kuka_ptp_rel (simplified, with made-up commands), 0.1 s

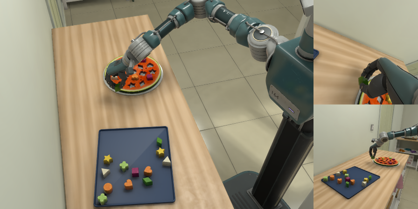R joints 65 87 -80 102 51 -57 67, 493 -498 93, 0 0 -100, 79 -61 0, 15, tips 15 32 124, 23 61 125, 7 62 125, -10 43 56, -22 42 51. Torso joints 742. Base. Camera 803 465 1067, -31 -60 -74, -89 46 0

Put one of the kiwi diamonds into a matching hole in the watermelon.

PTP_REL {A1 -0.57, A2 1.24, A3 0.17, A4 -2.32, A5 1.41, A6 1.22, A7 -0.44}
GRIP(0.6)
